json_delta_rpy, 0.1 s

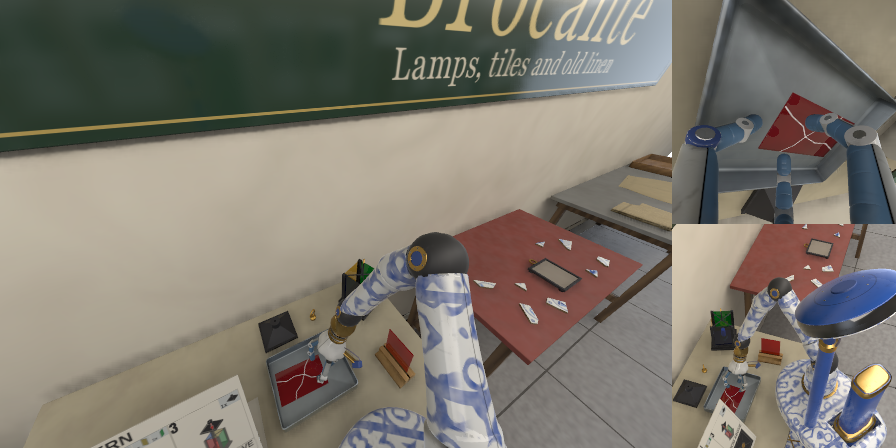R 338 261 34, -20 30 -93, -52 77 36, 56, tips 0 -36 147, 31 18 146, -31 18 147. Base. Camera 27 165 826, 80 13 -58, 16 -99 0

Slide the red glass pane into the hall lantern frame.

{"arm": {"position": {"x": 0.0, "y": -0.1, "z": 7.3}, "rotation": {"roll": -0.2, "pitch": 0.0, "yaw": 0.0}, "grip": 0.39, "thumb": {"thumb_x": 0.0, "thumb_y": 1.4, "thumb_z": 0.0}, "index": {"index_x": -1.0, "index_y": -0.5, "index_z": 0.0}, "middle": {"middle_x": 1.5, "middle_y": -1.1, "middle_z": 0.0}}}
